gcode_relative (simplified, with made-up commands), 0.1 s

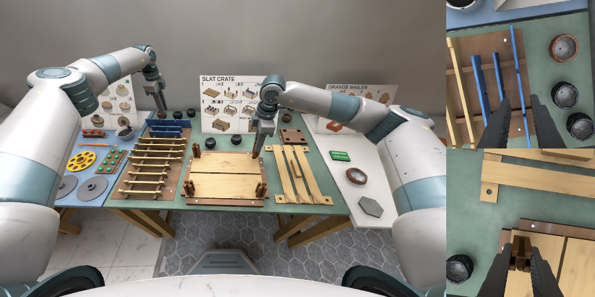R 568 -150 103, 0 0 -100, -100 3 0, 27. L 810 316 123, 0 0 -100, 100 -3 0, 30. Base. Head 0 49. Camera 135 0 586, 66 0 -75, 0 -100 0

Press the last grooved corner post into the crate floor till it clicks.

T1 G91 G1 X0.6 Y0.6 Z-2.1 A0.0 B0.0 C0.0 S0.0
